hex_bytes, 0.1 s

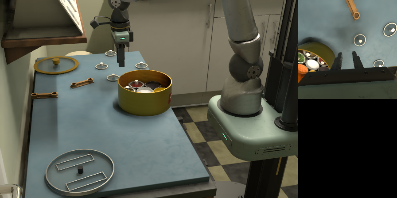R -92 521 1238, 1 100 0, -23 0 97, 30. Base. Camera 1452, 1 48 88, 100 -2 0

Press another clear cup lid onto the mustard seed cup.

8468A387C800800800BAC800800800
